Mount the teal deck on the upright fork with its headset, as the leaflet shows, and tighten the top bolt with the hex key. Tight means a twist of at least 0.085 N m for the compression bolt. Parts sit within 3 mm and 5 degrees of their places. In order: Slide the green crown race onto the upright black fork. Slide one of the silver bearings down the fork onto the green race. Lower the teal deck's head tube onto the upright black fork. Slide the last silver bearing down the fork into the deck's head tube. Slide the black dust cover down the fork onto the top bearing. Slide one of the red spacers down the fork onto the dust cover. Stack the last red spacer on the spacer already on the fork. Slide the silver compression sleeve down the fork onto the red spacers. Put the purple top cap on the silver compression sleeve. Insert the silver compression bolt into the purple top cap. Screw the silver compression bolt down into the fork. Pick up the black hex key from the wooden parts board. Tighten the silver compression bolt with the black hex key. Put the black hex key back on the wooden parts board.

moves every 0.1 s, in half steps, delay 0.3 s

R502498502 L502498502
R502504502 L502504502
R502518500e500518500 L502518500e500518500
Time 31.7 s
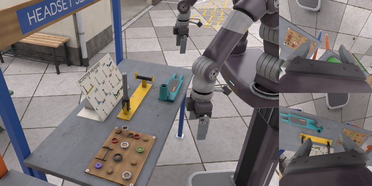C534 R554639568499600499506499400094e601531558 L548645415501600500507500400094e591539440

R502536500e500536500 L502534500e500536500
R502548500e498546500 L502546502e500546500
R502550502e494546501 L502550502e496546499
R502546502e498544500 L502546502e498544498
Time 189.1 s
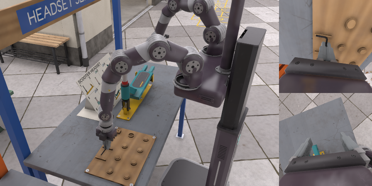C534 R541699666526585546587500451094e553589618 L455736487492600499588507452005e480611489

L517414580486576543500
L517414580484574543500
L515414581483572545500
L517416582483572545500
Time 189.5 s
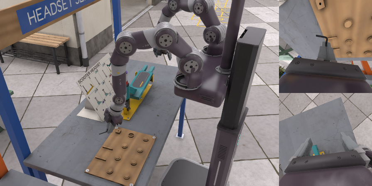C534 R541699667526585546587500450094e553589618 L458719502464593502549520415005e488596500

L517418582479568546500
L516424576467562546500
L515432569452554546500
L516436564442548545500
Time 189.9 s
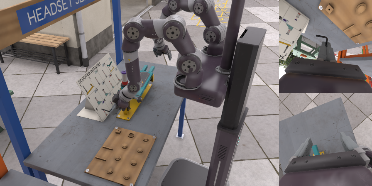C534 R541699667526585546587500451094e553589618 L461701519440579514495514401005e497586510

L516434566441546548500
L517434568439542548500
L517434568439540550500
L517432572437536552500
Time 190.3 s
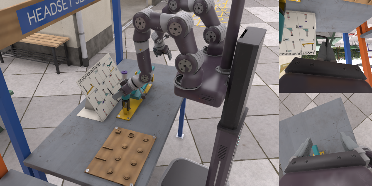C534 R541699667526585546587500451094e553589618 L464687533422562513462470413005e508582526

L518430574438534554500
L520428574436528555500
L522428576436524556500
L522430578436520558500
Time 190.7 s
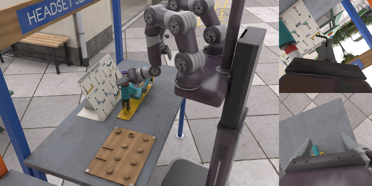C534 R541699667526585546587501451094e553589618 L467673548408537513462423448005e521583541

L524438579442516558500
L526460579463510538500
L524484573486504516500
L519500558
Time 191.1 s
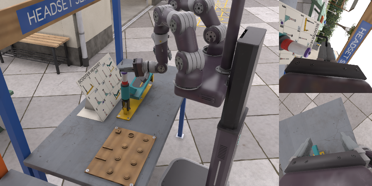C534 R541699667526585546587501451094e553589618 L472659564402506518493400493005e530587552

L514506540
L507508521
L503508506
L502506500
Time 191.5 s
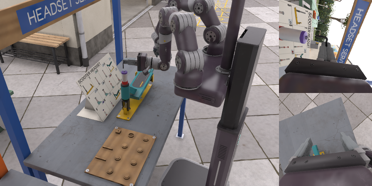C534 R541699667526585546587501451094e553589618 L476658577402500519500400500005e536590557

L502506498
hold
hold
hold
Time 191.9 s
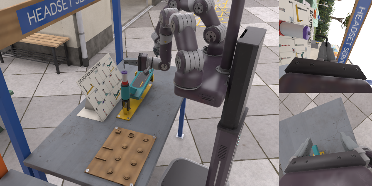C534 R541699667526585546587501451094e553589618 L476660578402500519500400500005e536592558

hold
hold
L499498494
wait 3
L499502494
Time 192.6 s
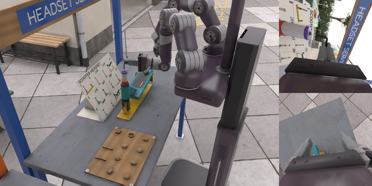C534 R541699667526585546587501451094e553589618 L476660578402500519500400500005e536592558

L499504492
L501506492
L501506496
hold
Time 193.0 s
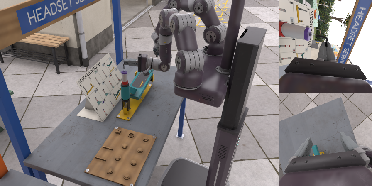C534 R541699667526585546587501451094e553589618 L476661577402500519500400500005e535593558

L502500498
L501500496
hold
hold
hold
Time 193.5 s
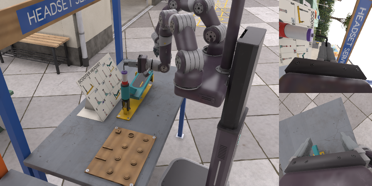C534 R541699667526585546587501451094e553589618 L476662577402500519500400500005e535594558

L500500498
L502500500
L502504500
L502506498
L499508496
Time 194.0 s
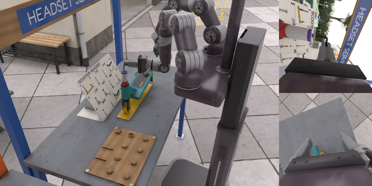C534 R541699667526585546587501451094e553589618 L476662577402500519500400500005e535594558

L499508496
hold
L502500498
hold
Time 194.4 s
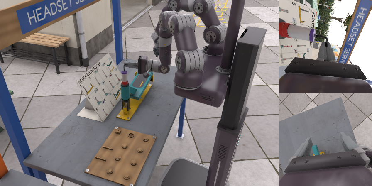C534 R541699667526585546587501451094e553589618 L476664577402500519500400500005e535596559

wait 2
L506500497500516500500
L510500496500532500500
L511498494500540500500
L511498494500540498500
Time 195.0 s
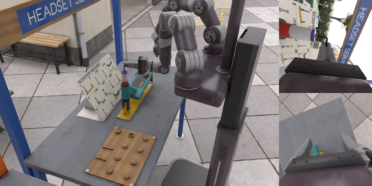C534 R541699667526585546587501451094e553589618 L476664577403499523501400500005e535596558

L509500495500532498500
L507500495500526500500
L507500495500522500500
L507500495500522500500
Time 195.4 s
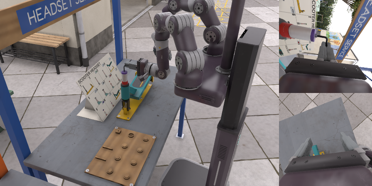C534 R541699667526585546587501451094e553589618 L478664577413500549500400500005e527596553

L505500495500518500500
L505498495500512500500
L503498495500506500500
hold
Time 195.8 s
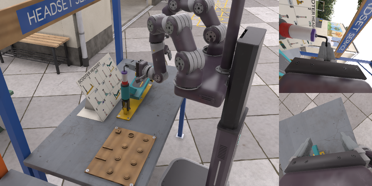C534 R541699667526585546587501451094e553589618 L480664576422500562500400499005e520597549

hold
L503500495498512500500
L507500495498524500500e459500460
L507500493500528500500e458500448
